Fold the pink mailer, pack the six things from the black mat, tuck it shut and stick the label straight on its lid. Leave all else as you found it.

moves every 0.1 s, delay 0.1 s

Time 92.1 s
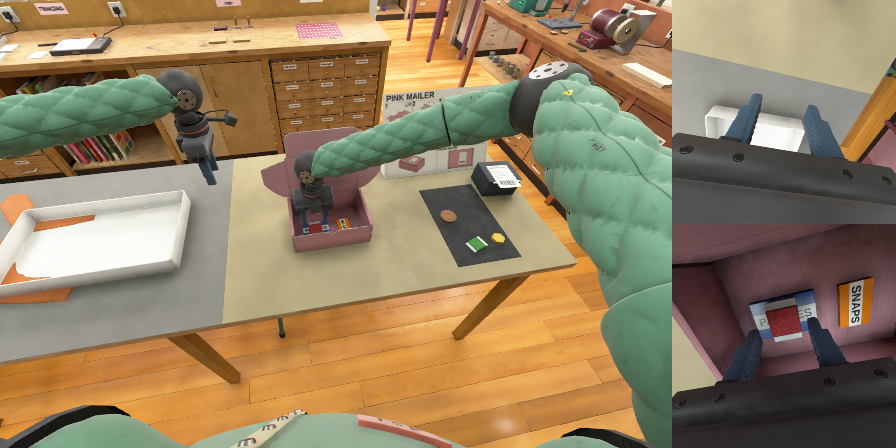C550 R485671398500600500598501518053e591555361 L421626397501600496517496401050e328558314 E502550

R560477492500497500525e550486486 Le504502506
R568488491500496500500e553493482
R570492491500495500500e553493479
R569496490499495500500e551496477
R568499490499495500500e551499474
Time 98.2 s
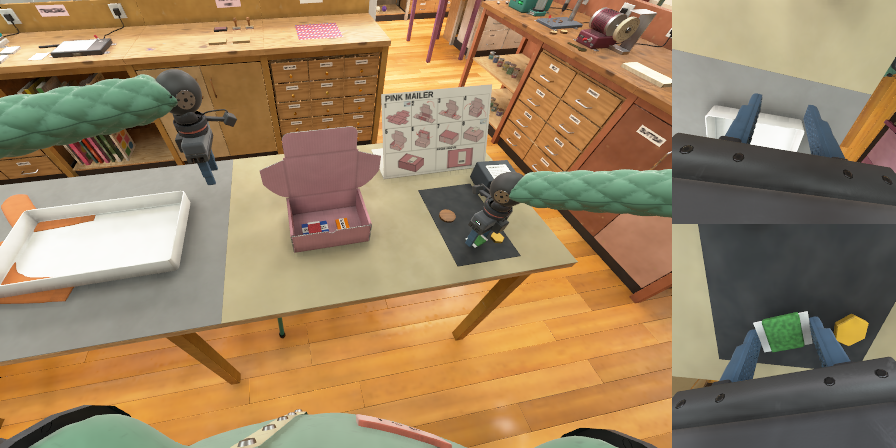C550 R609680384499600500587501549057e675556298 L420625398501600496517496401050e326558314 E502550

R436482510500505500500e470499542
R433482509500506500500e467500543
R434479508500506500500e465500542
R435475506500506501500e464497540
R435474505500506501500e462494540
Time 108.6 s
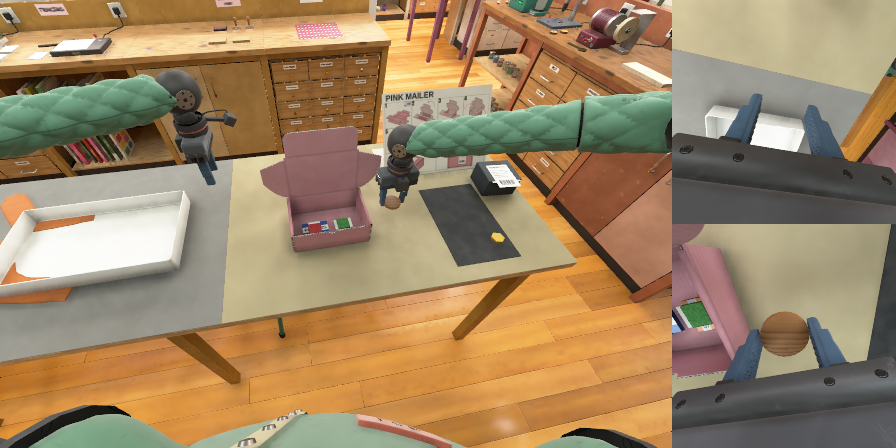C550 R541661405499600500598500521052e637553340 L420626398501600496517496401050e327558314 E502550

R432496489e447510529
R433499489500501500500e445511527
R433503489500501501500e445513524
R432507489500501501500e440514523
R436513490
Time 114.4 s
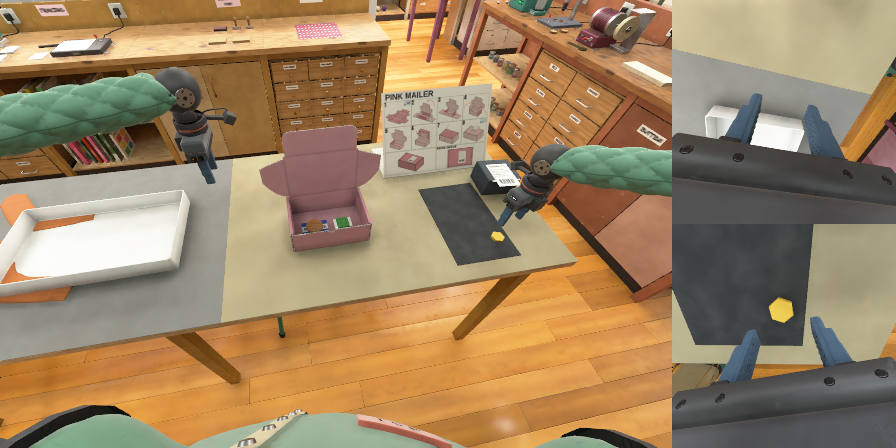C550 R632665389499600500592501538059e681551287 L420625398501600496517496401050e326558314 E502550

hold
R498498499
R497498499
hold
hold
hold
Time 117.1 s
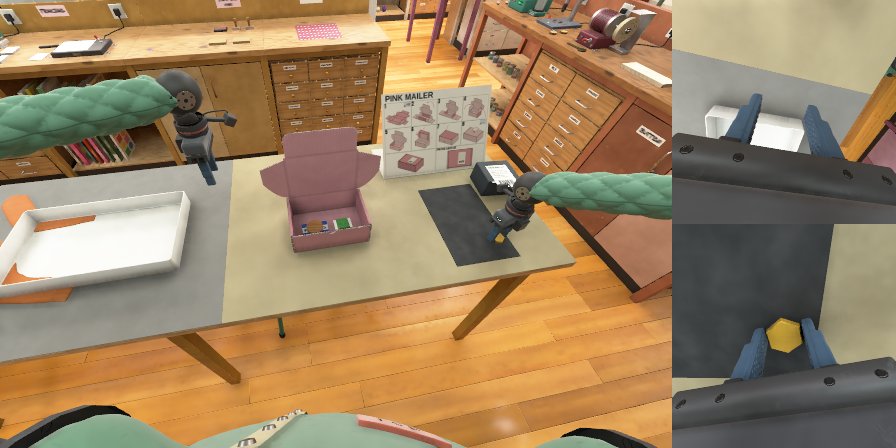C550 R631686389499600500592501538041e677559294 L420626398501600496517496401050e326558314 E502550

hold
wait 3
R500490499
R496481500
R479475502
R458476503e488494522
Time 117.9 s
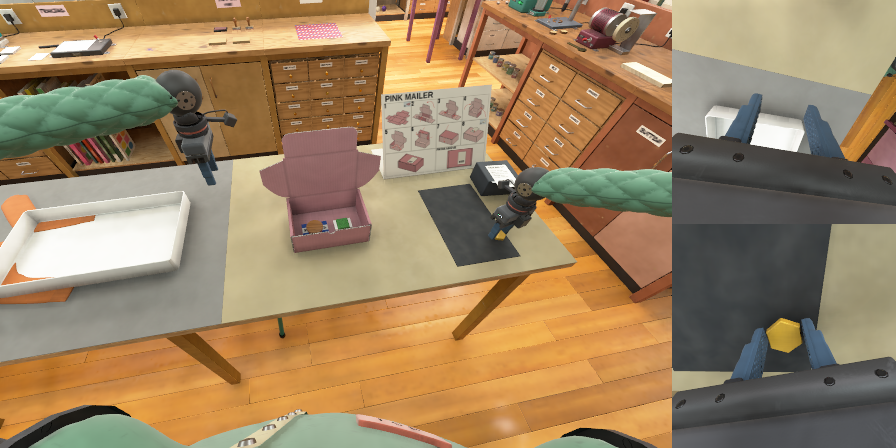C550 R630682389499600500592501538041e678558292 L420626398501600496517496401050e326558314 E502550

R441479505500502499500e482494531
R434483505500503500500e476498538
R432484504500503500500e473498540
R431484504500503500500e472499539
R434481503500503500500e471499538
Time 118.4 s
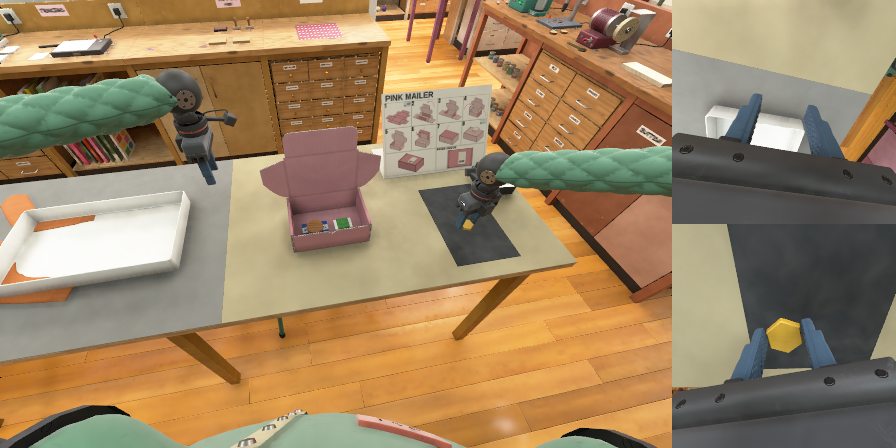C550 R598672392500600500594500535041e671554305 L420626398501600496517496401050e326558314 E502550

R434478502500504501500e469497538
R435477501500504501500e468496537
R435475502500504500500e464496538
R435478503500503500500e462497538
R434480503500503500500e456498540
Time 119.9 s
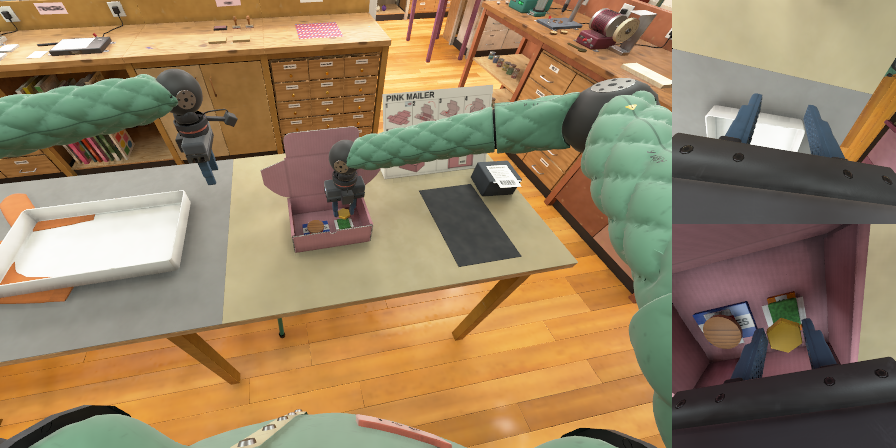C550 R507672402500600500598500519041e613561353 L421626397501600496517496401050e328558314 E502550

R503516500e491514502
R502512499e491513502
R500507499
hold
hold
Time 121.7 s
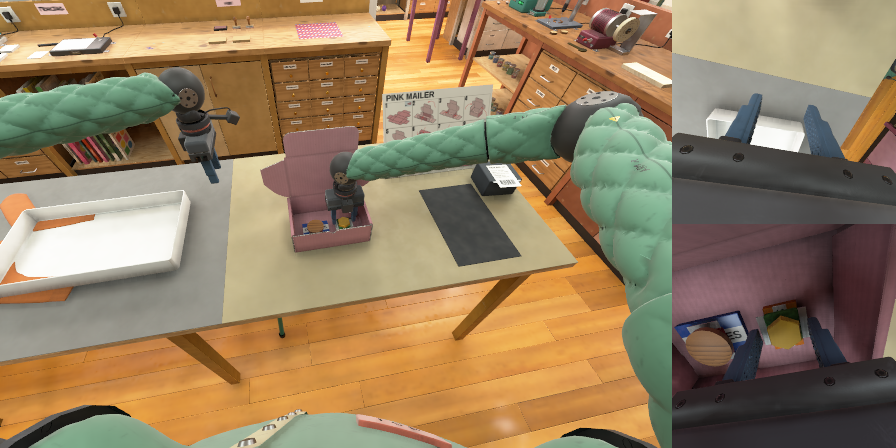C550 R508679403500600500598500519053e610566354 L423625399503600497517497401050e328558315 E502550

R502473500 L549492527501496491500
R504455500e505479500 L555491531502496489500e532509538
R510443503500495500497e510471498 L549492527502496490500e529505533
R519442508502481501500e520470492 L535493518502496493500e522505524
R529446511504469502500e527474489 L521495510501498496500
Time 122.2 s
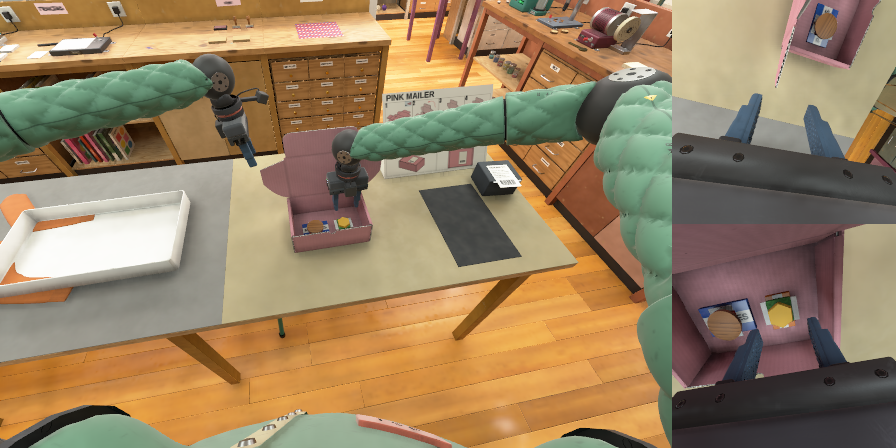C550 R510660403499600501597501524053e614556352 L447623412518598499523495403050e339561328 E502550

R533449512505462503500e531478485 L510496504501499498500e510504510
R532452513504461504500e530483484 Le506504506
R530456514504460504500e527488484
R526460516503461505500e521494487
R522465520502461505500e514499491
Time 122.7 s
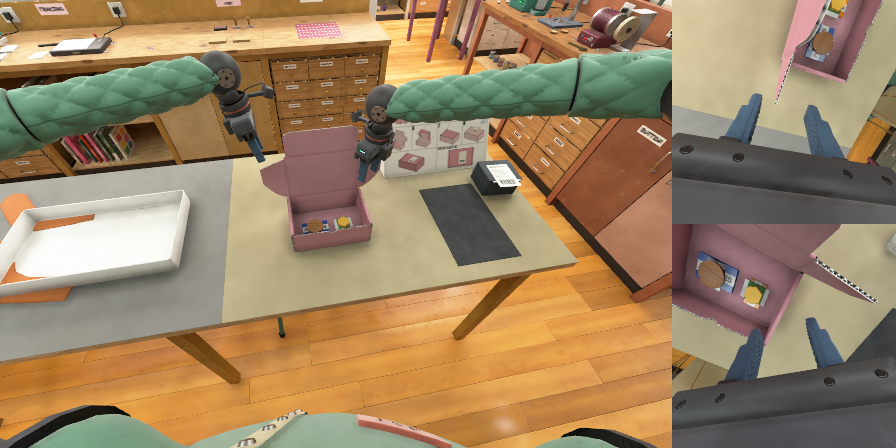C550 R525635411490599506559501581050e632542343 L450621414521598500525495403050e342561332 E502550

R518471526502461505500e505504497
R514478530501462505500
R510482530501467505500
R507489523501477504500
R505493514501486502500
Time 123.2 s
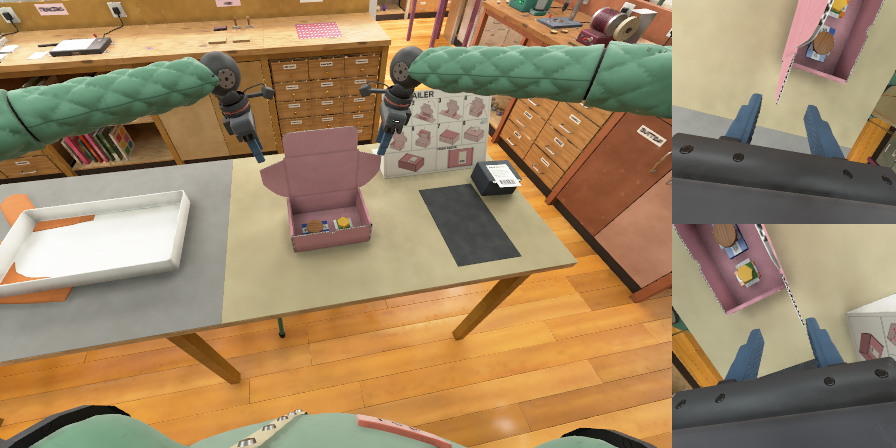C550 R533623425480598498499502600050e636544340 L450622414521598500525495403050e342561331 E502550

R503496505
R501497500500498500500
hold
hold
R500504499 L502504499
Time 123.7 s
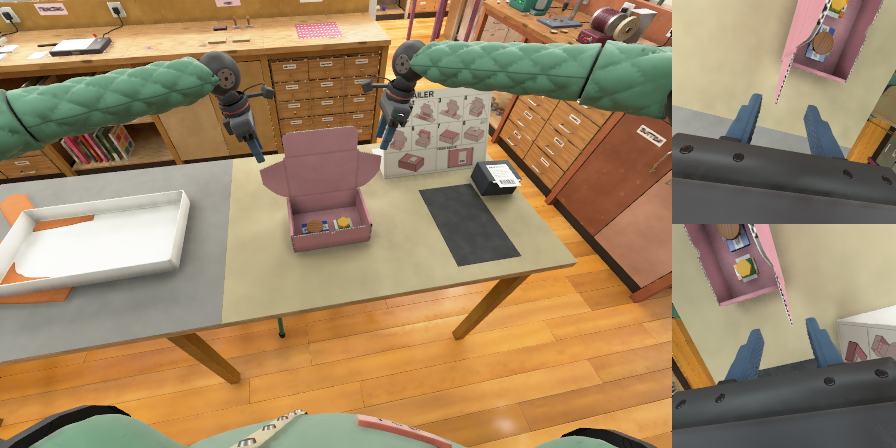C550 R534622428479598496490502599050e635545341 L450622414521598500525495403050e342561331 E502550

R499511499499500500500e488509508 L504511499499500500500
R497521499498500500500e486513509 L506520499498500500500
R495527498498500500500e484516511 L508527500498500499500
R495530497 L508529499
R496527497 L507526499
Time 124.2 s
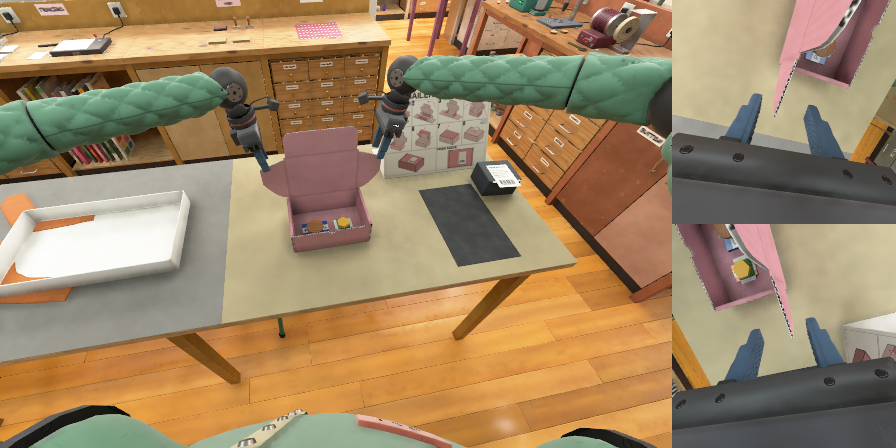C550 R532632428479598493490505599050e632548343 L452632414522598498525492403050e344565333 E502550

R497519497 L506520498
R498514496500500500460 L505514497500500501460
R499506497500500500460 L503506498500500501460
R500501499500500500460 L502501498500500500460
R500498500501500500460 L501499499500500500460
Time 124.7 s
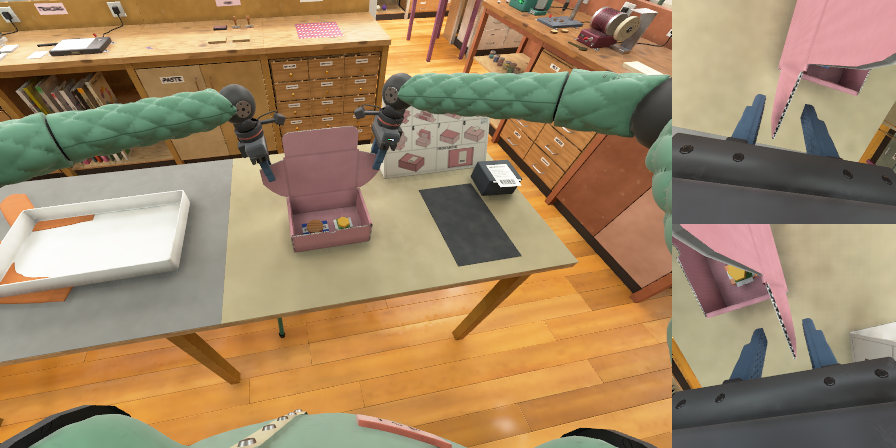C550 R530640427479598493490505599031e630553344 L454640414521598498525492403032e346569334 E502550

R500499499501500500479 L500499499500500500479
hold
hold
hold
R501498498500502500500 L501498497499498500500
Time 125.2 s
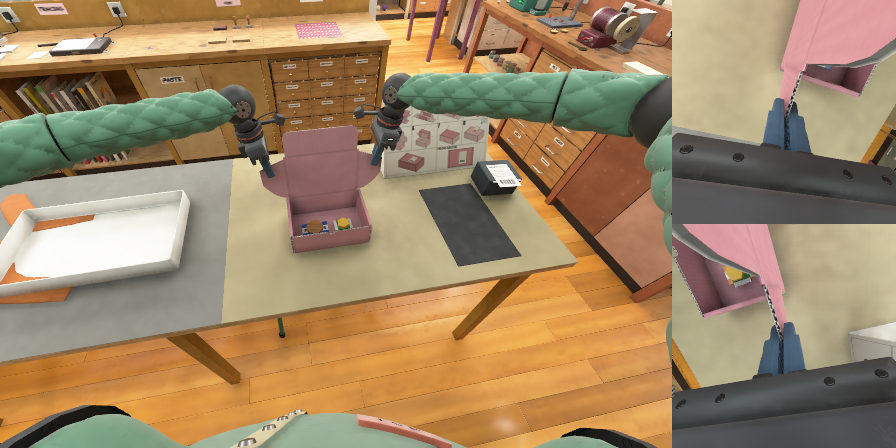C550 R530640427479598493490505599002e630553344 L454640414521598498525493403003e346569334 E502550

R501498495500509500500 L502498495499491500500
R501498492501518499500e500497500 L504498492499482501500
R500498487501530499500e504493498 L507498488499470502500
R499498484501539498500 L510497485499461503500e505500505
R496498482501543498500 L513497486498457503500e510501509
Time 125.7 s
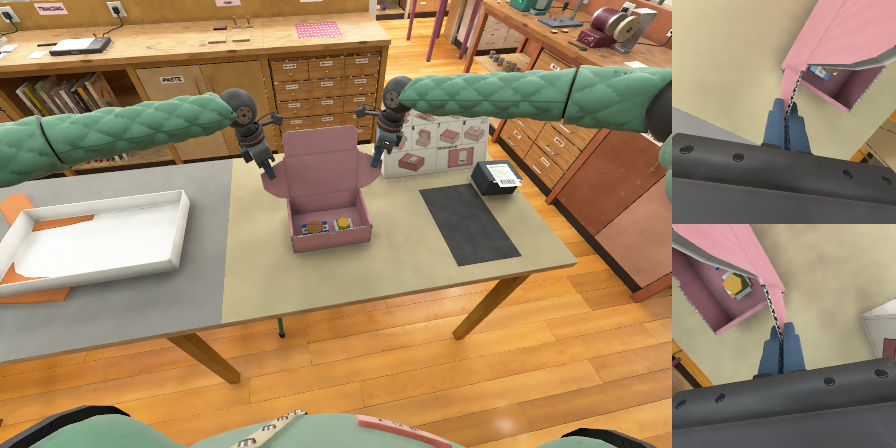C550 R530639423480598500522504598002e633549343 L455639411519598505554494416002e344568332 E502550

R493498483500544498500e496495502 L515497488498456503500e513499512
R491501484501542499500e494500504 L516501489499458503500
R490501486504540500500e492500505 L517500490502459503500
R489501486505540500500e495516504 L518500491503460503500
R488501487505539501500e494523505 L517500492504462502500
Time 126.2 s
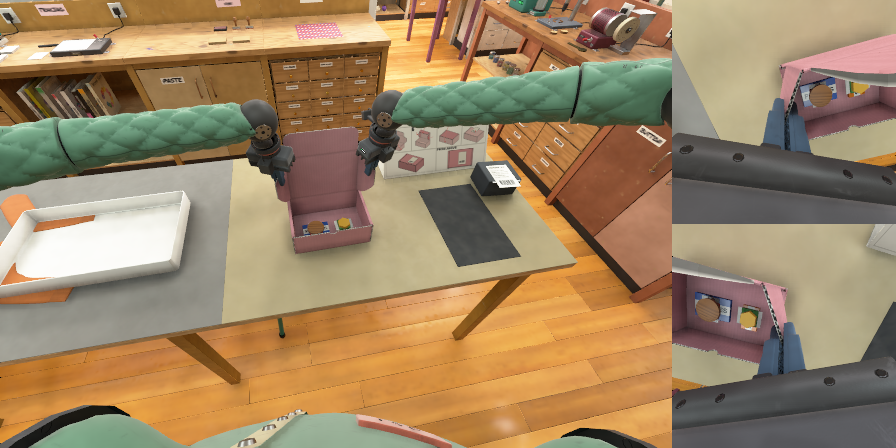C550 R525640416488598516584501555002e633545342 L462640405505598517598499478003e348569336 E502550

R489502487506534503500 L516501493506466501500
R491504487509528504500 L514503491510472501500
R496507485514519505500 L511506488514481501500
R500510484517510506500 L508508485518490502500
R503512483520504506500 L506510484520497503500
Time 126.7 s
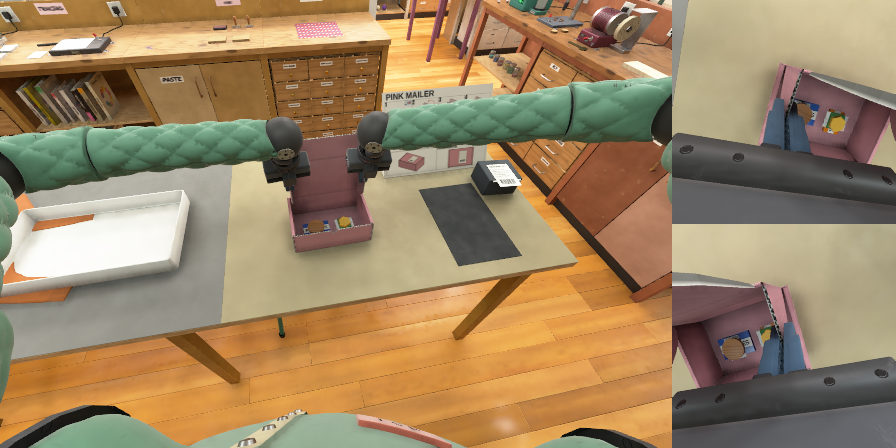C550 R521642409495593538600502509002e634551342 L469641401492594534596498526002e355574341 E502550

R505514484521500505500 L504512484521500504500e503514498
R505515486521498504500 L502514485521502505500e503514498
R505517487522497503500 L501515485521503506500
R505517488521496502500e511536486 L501516487520504506500
R505517490520496502500e508534487 L500516489519504506500
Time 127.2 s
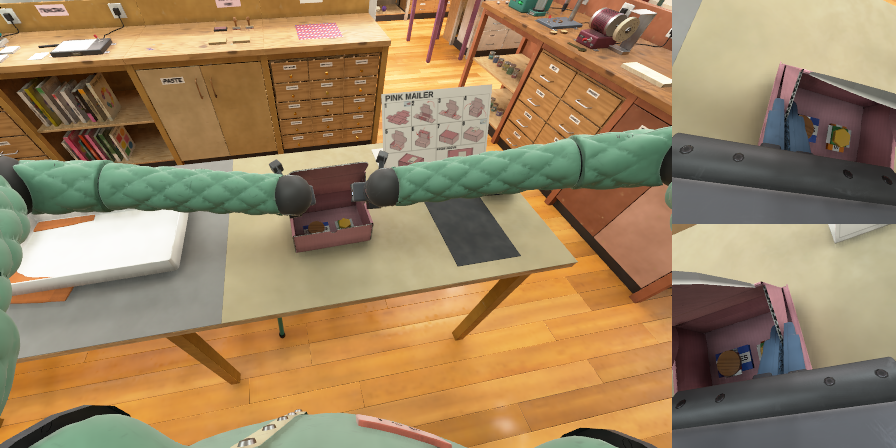C550 R522650403488571569599505512002e642565335 L470649394487574567597496523002e355582340 E502550

R504516492518497501500 L500515490518503506500
R503515493517498501500 L499514492516502505500
R503512494514499502500 L499511494513501504500
R502509496511499502500 L500509496510501502500e507509502
R502506498507500501500 L500505497507500501500e506506502
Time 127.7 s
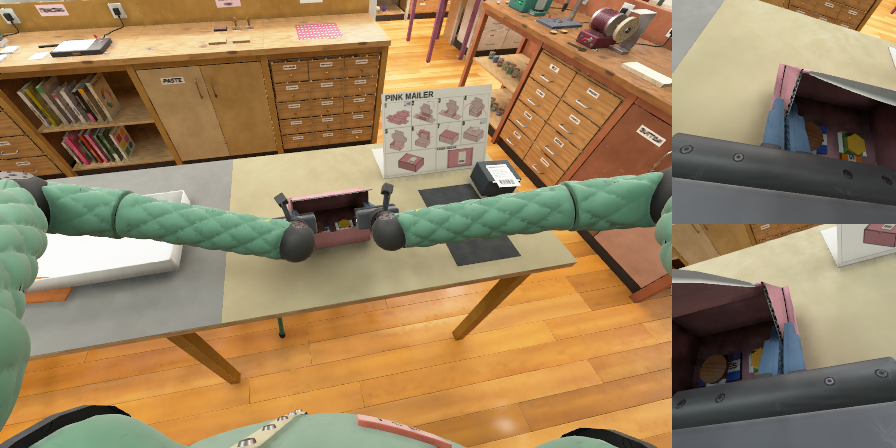C550 R523658400484547587598502517002e646582328 L470656390485550585598499518002e358591339 E502550

R501502499503500501500
L499500499
hold
hold
R501499499500500500520
hold
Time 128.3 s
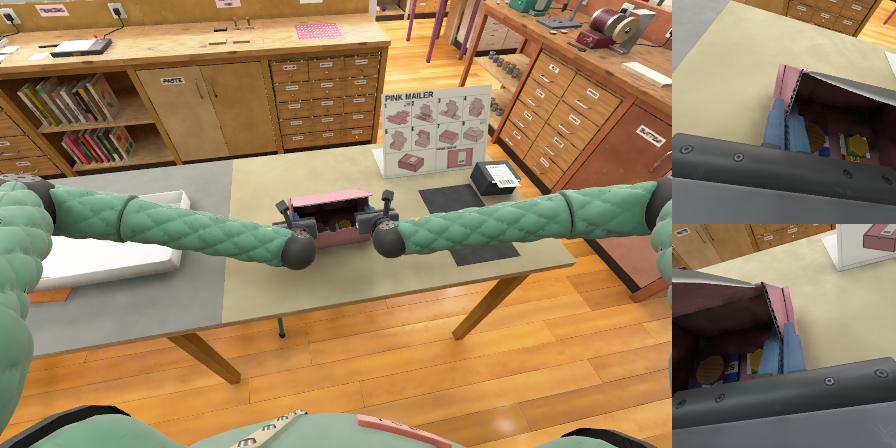C550 R523659400484544588598502518002e646585327 L470658390485547587598499517002e359592339 E502550

L500499499
hold
R500497495
R502493488e502498499
R505487476e508495495
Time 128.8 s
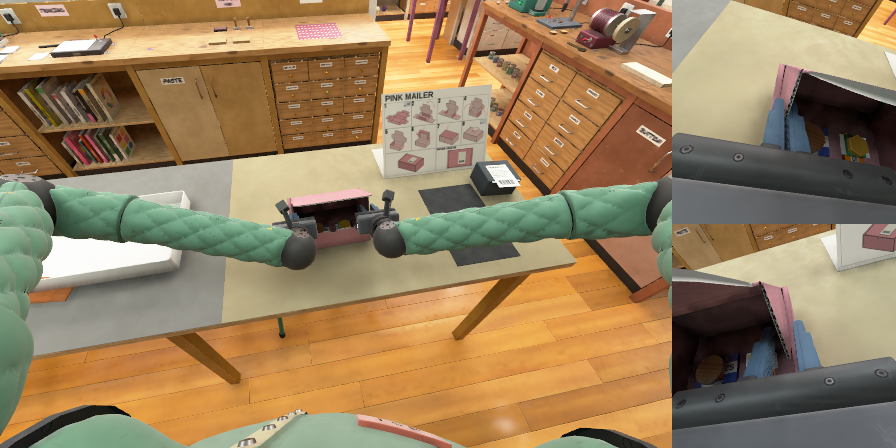C550 R524659399484544588598502518022e646585327 L470658390485547587598499518002e359592339 E502550

R510480464e516493488
R522478466e525489480
R539481489e533481473
R544483516498497501500e535470472
R534480534493489502500e531457477
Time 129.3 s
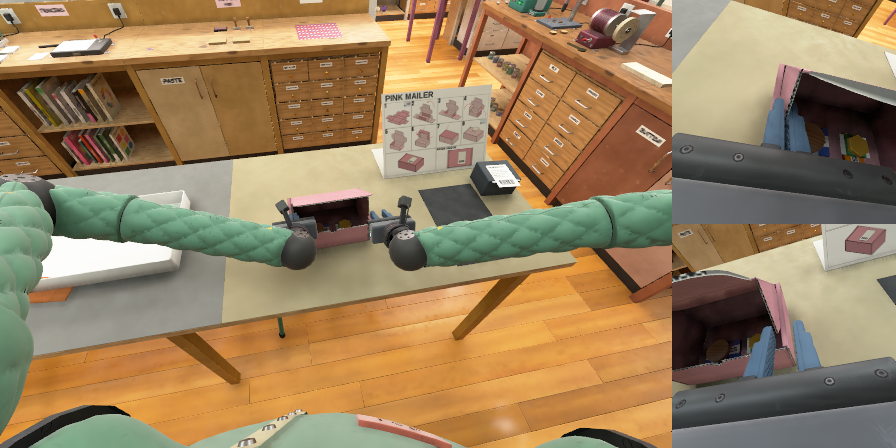C550 R533651387483544588598502518022e657580318 L470658390485547587598499518002e359592339 E502550

R516475542489482503500e518450490
R502473544487479503500e505453502
R493475538489481503500e498469507
R494482522494489502500e499491503
R497493506498496501500e500510499
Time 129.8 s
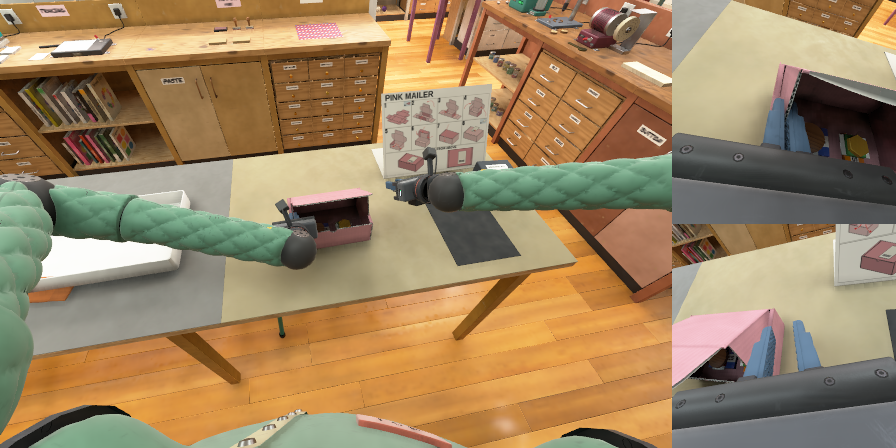C550 R541639407459556572590511543022e666558312 L470657390485547587598499518002e359592339 E502550

Re500520497
Re500520497
Re500519497
Re499521497
Re499522496
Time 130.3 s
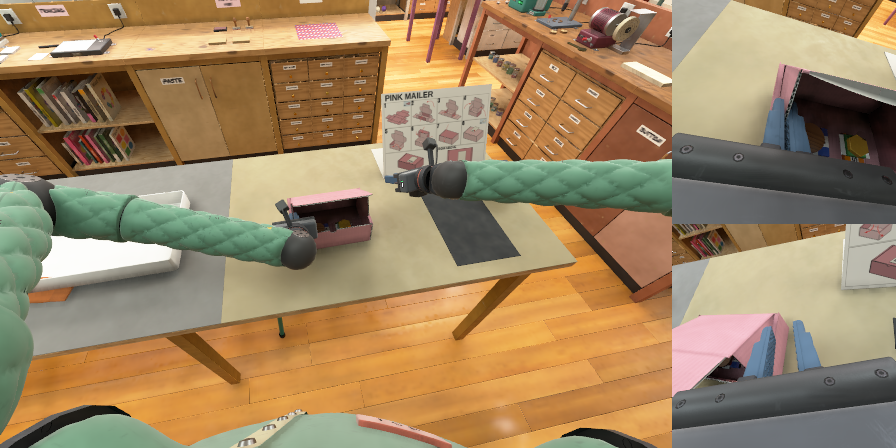C550 R540638409456557569588513546022e667566308 L470658390485547587598499518002e358592339 E502550

Re499521496
R499498499500499500540e498519497
R496498503497495499540e496504505
R492496507493489499540e491486516
R488494510491486498540e486473525
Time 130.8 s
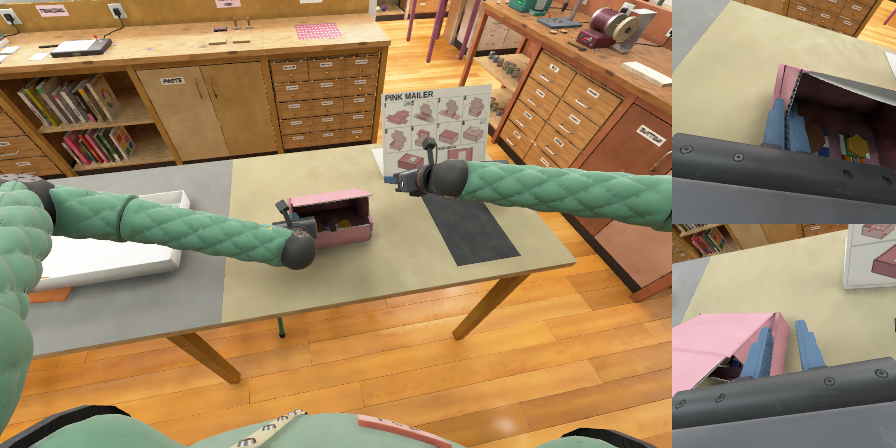C550 R540638409454558567587513548038e668574306 L470658390485547587598499518002e358592339 E502550

R488494510491485498540e484469527
R488494510491486499531e482472527
R488494510491486499500e481479526
R486495508491486498500e480494524
R485495508491486498500e480509521
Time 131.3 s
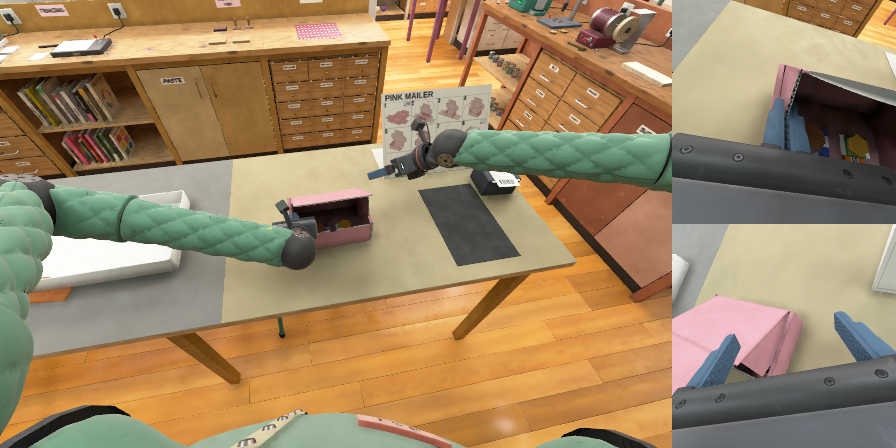C550 R535636415441568543573521565110e662560316 L470657390485547587598499518002e359592339 E502550

R483496508489484499500e476521522
R478497509485477498500e463526532
R472498510483471496500e447524544
R467500507483469493500e435513551
R465504504484469490500e424501555
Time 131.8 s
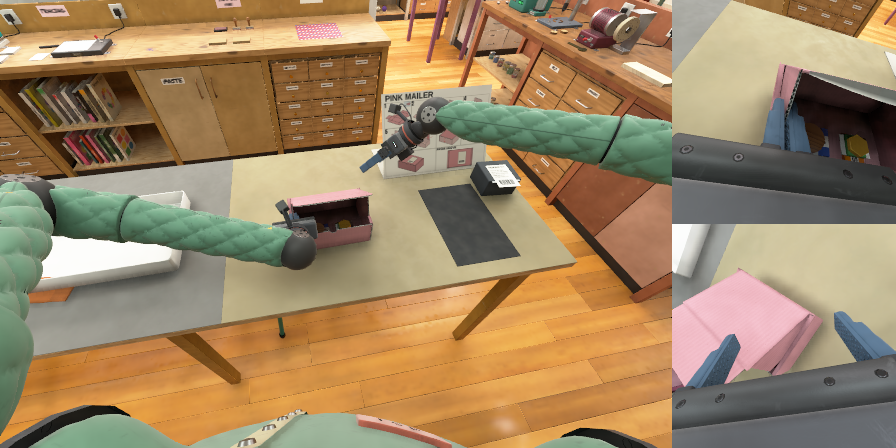C550 R525635421435576504547535581110e648568330 L470658390485547587598499518002e358592339 E502550

R466506500485469487500e416494553
R466508497485469486500e408496549
R469510496486470487500e404503542
R470514494486470487500e401508533
R468522490488470485500e394513527
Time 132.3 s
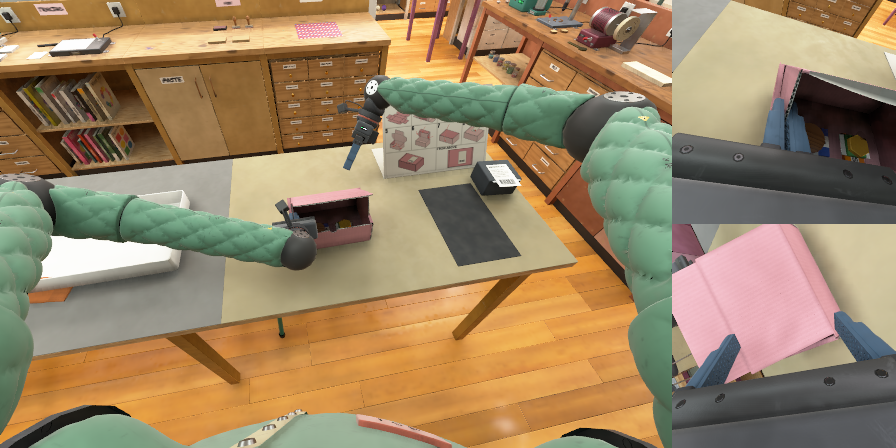C550 R509639422464580451508555583110e610565354 L470658389485547587598499518002e359592338 E502550

R468529485491471484500e396518519
R474529483494476486500e413519510
R483526484496482489500
R494520486499490493500
R500515487
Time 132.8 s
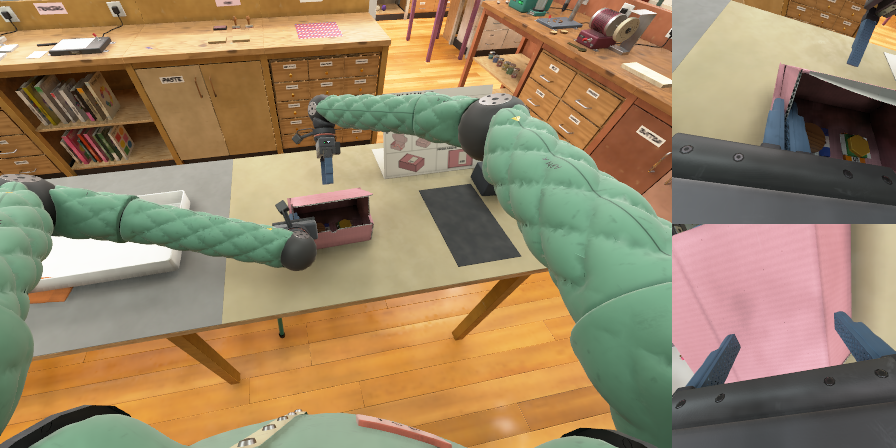C550 R495653416508572431487569571110e571571362 L471658389485547587598499517002e360592338 E502550

R504513487
R504510489
hold
R500501497
hold
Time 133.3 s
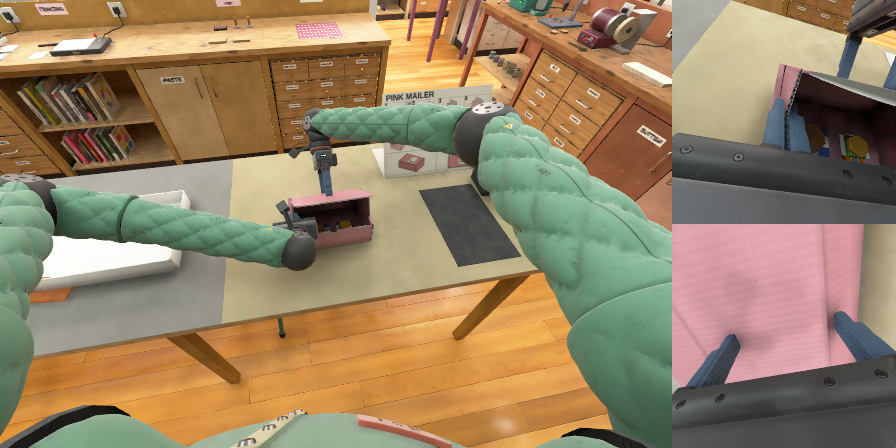C550 R494659411512572432486569571110e571574362 L470658389485547587598499517002e360592338 E502550

hold
hold
L501499499500500500520
hold
hold
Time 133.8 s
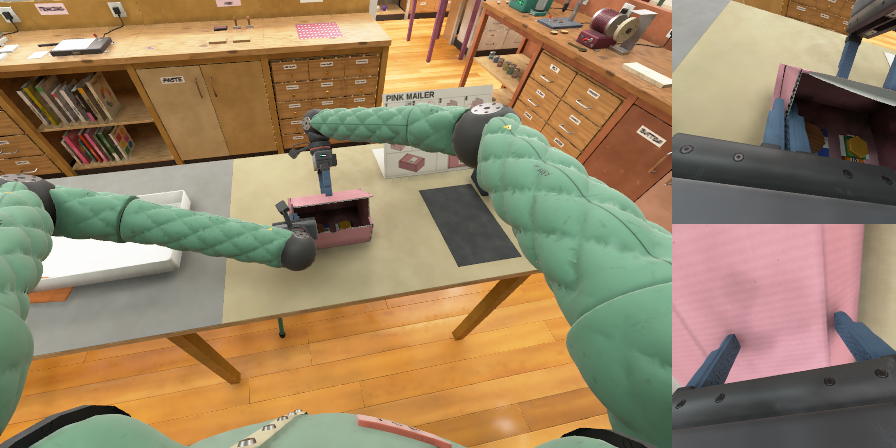C550 R494659411513572432486569571110e571574362 L470658389485547587599499517003e360592339 E502550

hold
L501497497
L503493489
L505487479
L509480464498500500500e502500502
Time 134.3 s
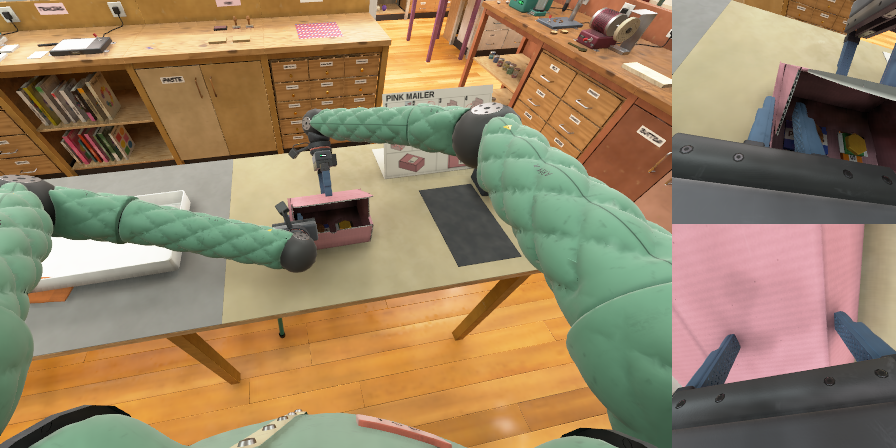C550 R494659411512572432486570571110e571574362 L471657387485547587598499517022e360592338 E502550

L512475454494500499478e503497504
L518477456481500497500e503495505
L523483465469500495500e504493506
L530487479464500493500e510491511
L537488489462500493500e517492516
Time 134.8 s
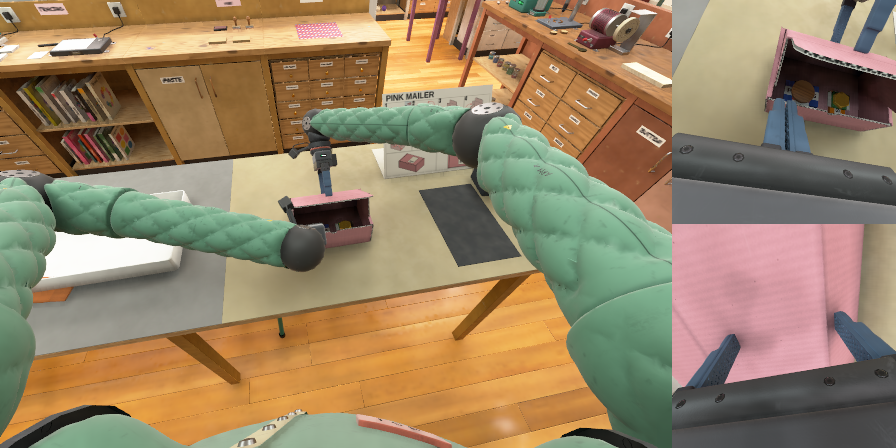C550 R494659411512572432486570571110e571575362 L478647367488572569598499517000e361591340 E502550

L541488496461501493500e523495518
L543487498460501492500e526497518
R501499498 L539488503462500492500
L533491508467500493500
L519498514480500496500
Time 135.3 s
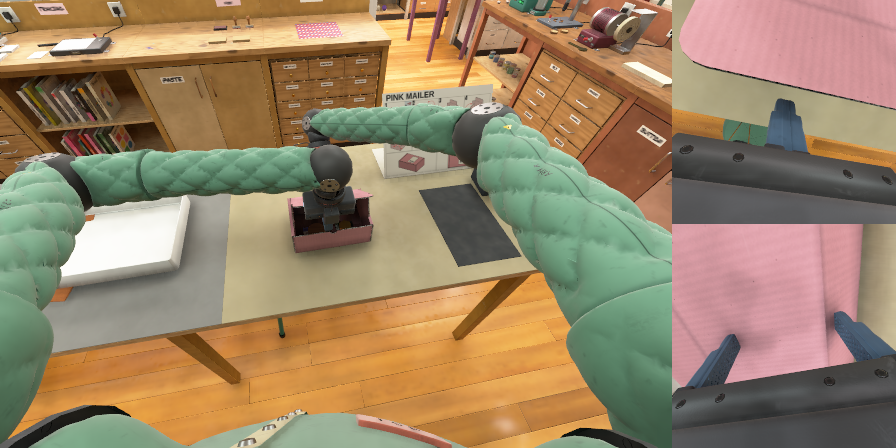C550 R494659411512572432486570570110e570574362 L497642366498600509599500517000e373589348 E502550

L507505517492500498500
L502513511
L502519501
L502523494
L502524492
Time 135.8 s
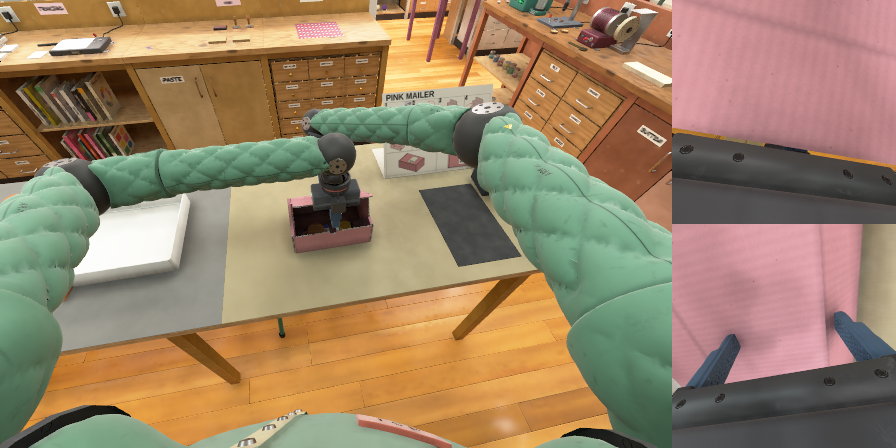C550 R494659410513572432486569571110e571574362 L501648371501600496599500517000e377592349 E502550

L503524491
L503525491e503512497
L502524493
L501522496
L500520500
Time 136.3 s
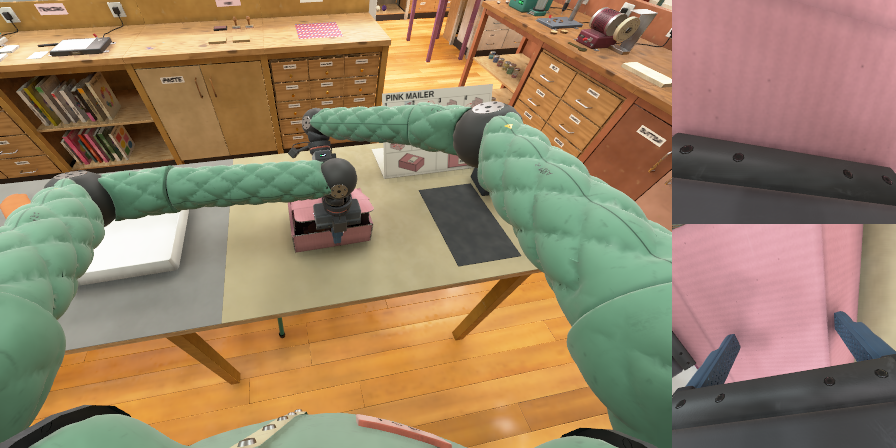C550 R494659411512573433486568572110e571574362 L502660367501600498599500516000e378598348 E502550

L499518505499500500500
L498514510
L497509512
L497503513
R502500494499500500500 L497498514
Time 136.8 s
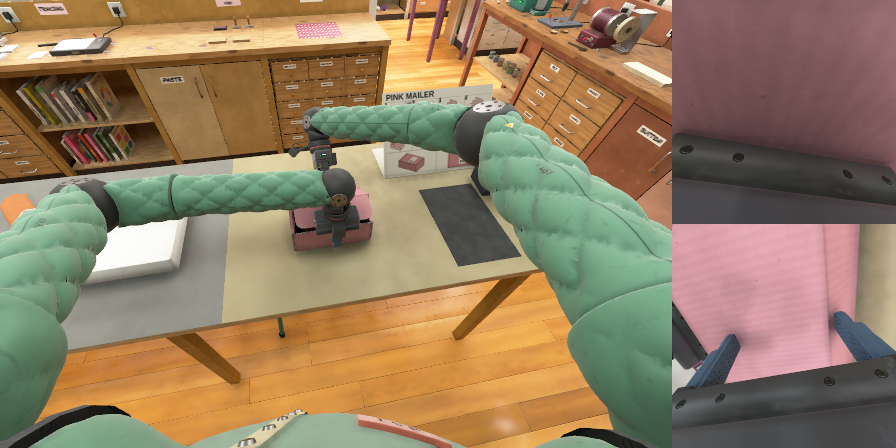C550 R494659412512574433486568572110e571574362 L501667370500600499599500516000e378602346 E502550

R502501494501500500500 L497492515
R502503493502500500500e496502499 L497488516
R502505491503499501500 L497485517
R502508490504499501500 L497483518e502489506
R502511488505499501500 L497486518
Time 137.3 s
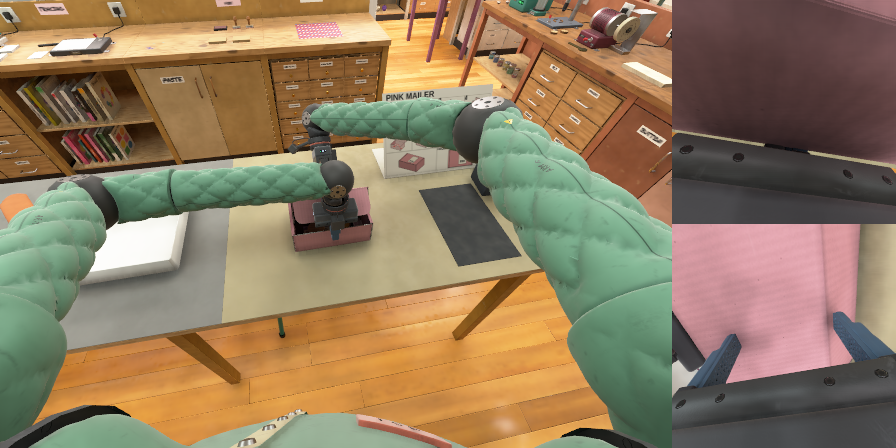C550 R494656413512573433486568572107e570572363 L500664375500600500599500516000e378600347 E502550

R503513486 L497488518
L497491515
hold
hold
hold
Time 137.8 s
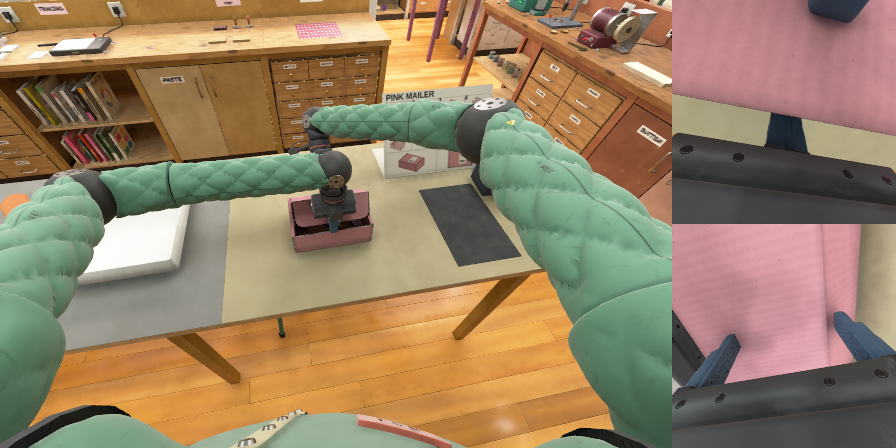C550 R494658411512573433486568572109e571572362 L500662379501600499599499516000e378597348 E502550

hold
R502504496507500502500
R502505495511500502500
R502505495513500503500
R502505494514500503500
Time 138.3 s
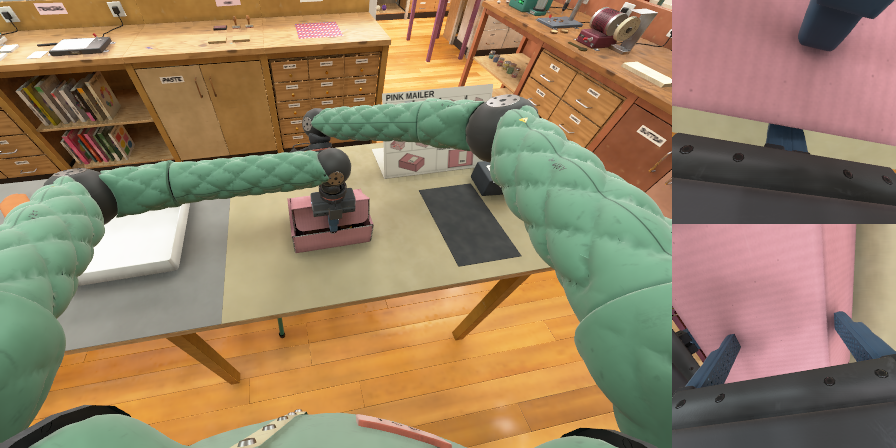C550 R494660409511580441485560578110e576571362 L499661380501600497599500516000e378597348 E502550

R502504495514500503500
R502505495514500503500 L501497498
R502505496513500503500e512496498 L502493492
R502505496512500503500e509496499 L502487485500501500500
R501504497512500503500 L496479477500507498500
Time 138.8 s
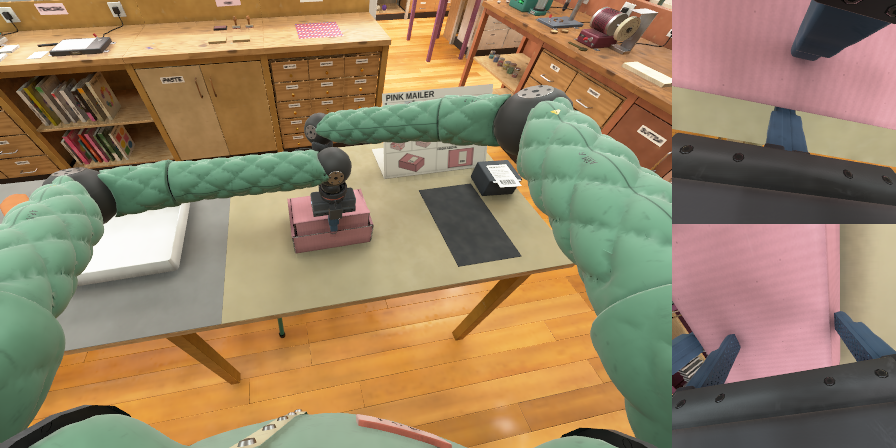C550 R494663408507592461483540590110e587567360 L499660378501600497599500516000e377597348 E502550

R501505497512500503500 L485473475500514495500
R501504497511500502500 L469472483501524492500
R501504497510500502500 L456476494501533489500
R501504498510500502500 L450480503500538487500
R501504498510500502500 L453483509500538487500e456482469
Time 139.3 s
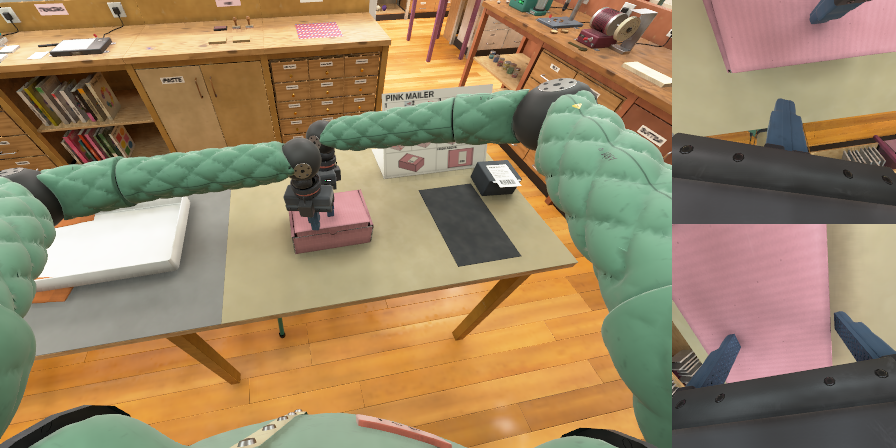C550 R494665407503598479482521596110e593563359 L485648371513599495596487476000e360590340 E502550

R501503498508500502500 L462487519500537487500e471486478
R502502498506500502500 L470490530500538487500e485492488
R502501500504500501500 L476494540501538487500
R502501500503500501500 L478498546501538487500
L480499546501537488500
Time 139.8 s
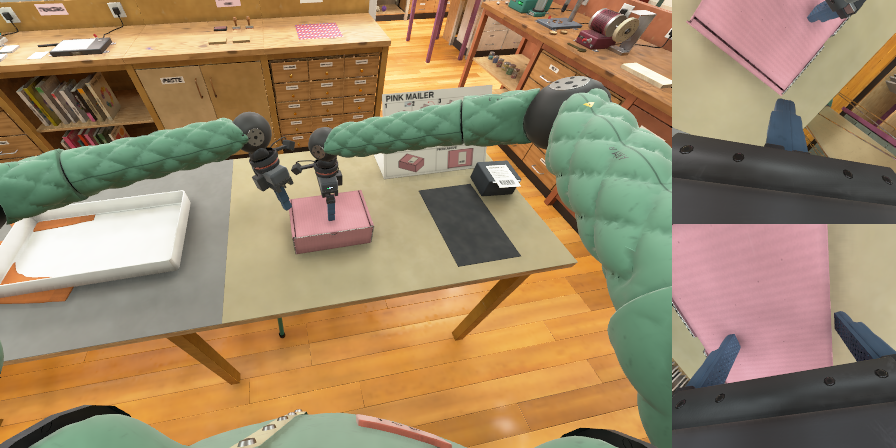C550 R495667407502599490481510598110e598562359 L468643387528594481555468423000e346584330 E502550

L481499544501535489500
R501499499501500500500 L486498534501527491500
L492498521501517494500
L496498508501509497500
hold
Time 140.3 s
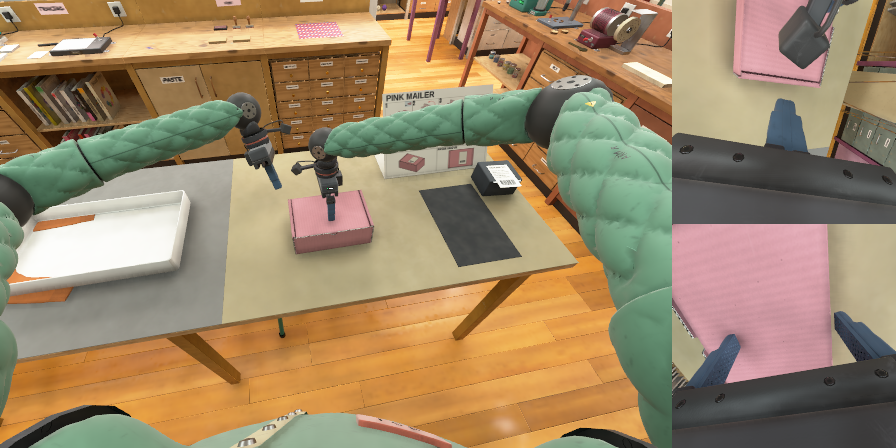C550 R495667407501600491481509598110e598562358 L460643405531589467508463407000e352586334 E502550

hold
hold
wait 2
L502499500
L503499500
hold
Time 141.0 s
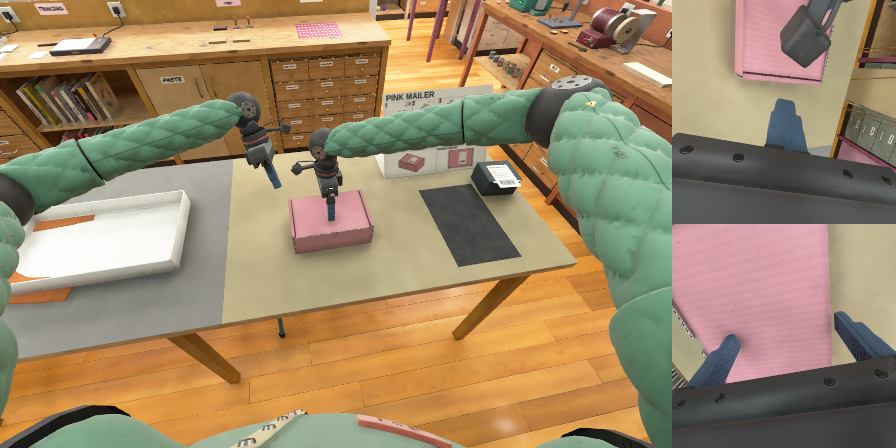C550 R495667407501600491481509598110e598562358 L460643405530589467506464407000e352586335 E502550

hold
hold
R510495500
R521489501e511497497
R540483504503500501500e528490492
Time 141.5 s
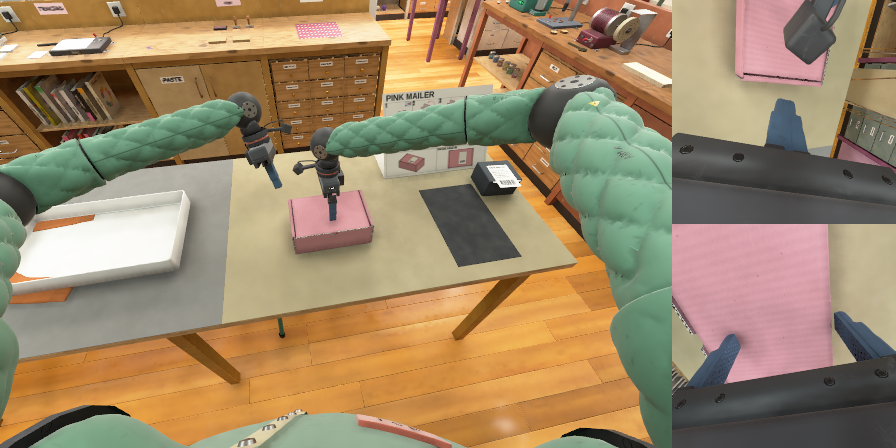C550 R498666407501600491482509598110e600561358 L460643405531589467506463407000e353586335 E502550

R555481506506501501500e543487486 Le505499505
R567483508508501502500e553488479
R571485509509501502460e553490476 L501497499
R571488509510501502460e553493472
R571491509510502502460e549497471
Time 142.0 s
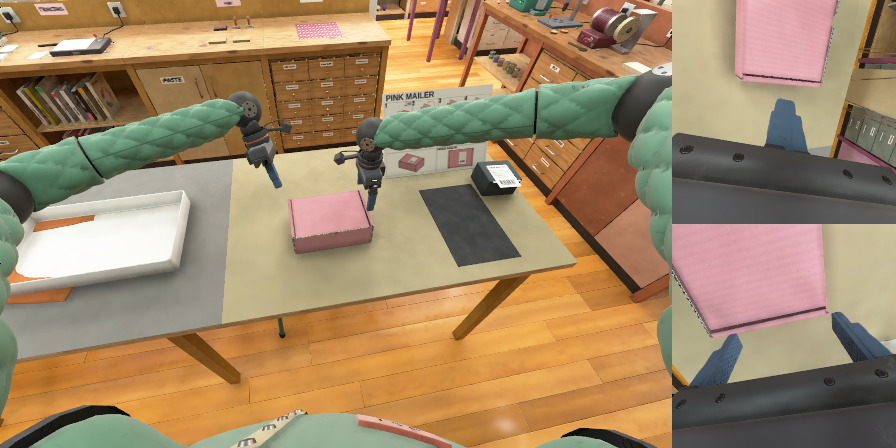C550 R527658411499600504483496598093e624552348 L460643405530589467506464407000e352584335 E502550

R572493510510502502467e547498469
R573495510510501501500e545500467
R573496510510501501500e544503464 Le508505506
R573497510511502502500e540504464
R571500509511502502500e536507464 Le507504504
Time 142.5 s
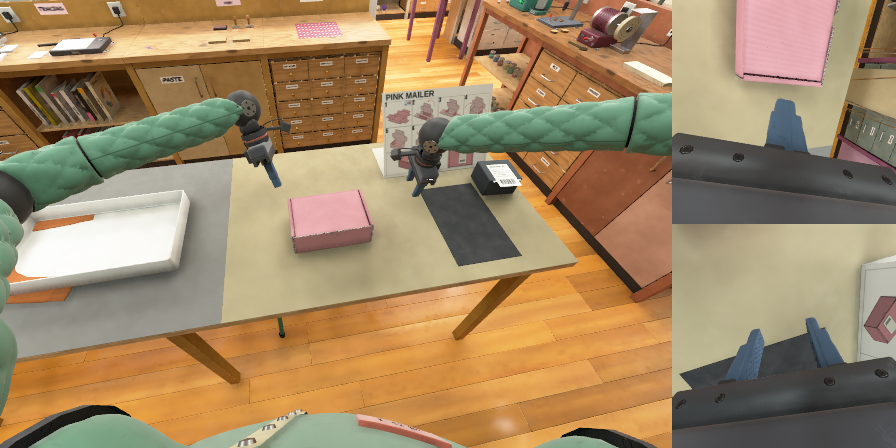C550 R564655416496598522486478596050e651549328 L460643405530589467506464407000e351585335 E502550

R574501510512502502500e535508462
R572501511512501502500e531509463
R572502510512501501500e527509465
R570500510512502501500e523509468 Le507503505
R570500510512502501500e519507471
